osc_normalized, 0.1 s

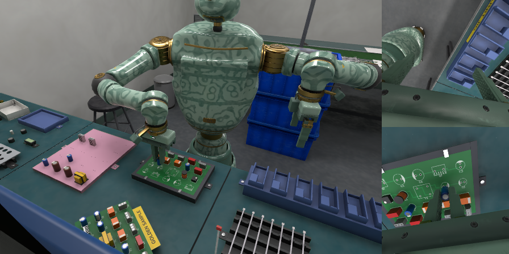R 497 -127 51, 0 0 -100, -23 -97 0, 15. L 405 311 171, -1 0 -100, 100 1 -1, 110. Base. Camera 1070 101 574, -82 -17 -54, -21 98 2

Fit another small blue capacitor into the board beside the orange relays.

[-0.002, 0.000, -0.024, 0.000, 0.000, 0.000, 0.83, 0.000, 0.000, 0.000, 0.000, 0.000, 0.000, -1.00, 0.000, 0.000, 0.000]
